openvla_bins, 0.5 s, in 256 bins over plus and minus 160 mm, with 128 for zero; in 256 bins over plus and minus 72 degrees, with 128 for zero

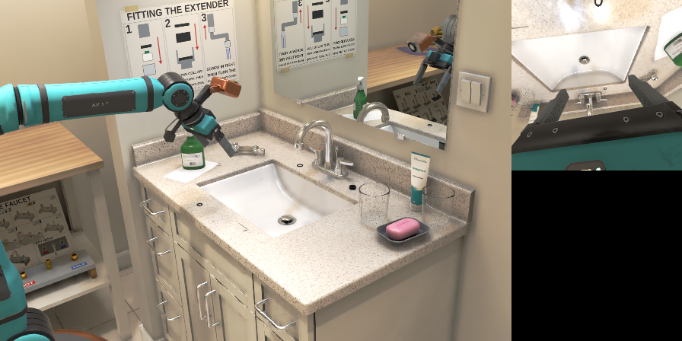R -109 -66 1538, 45 60 66, -67 -26 69, 110. Base. Camera 733, -6 -91 -41

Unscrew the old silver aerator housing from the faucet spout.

209 139 120 136 150 111 246 128 128 128
